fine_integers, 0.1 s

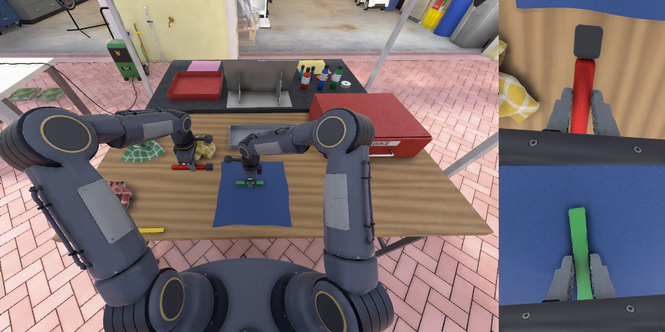R 492 -4 18, 0 1 -100, 100 0 0, 19. L 516 228 102, 0 0 -100, -100 0 0, 22. Base. Head 0 52. Camera 49 1 693, 62 0 -78, 0 -100 0
49250,-381,1833,-22193,-22176,-47,1853,51648,22800,10218,22259,-22163,-27,2156,0,0,0,-13,8997

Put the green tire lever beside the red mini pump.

49224,-328,1593,-22192,-22182,-51,1475,51640,22789,10254,22272,-22174,-50,1826,-1,20,0,-10,8996
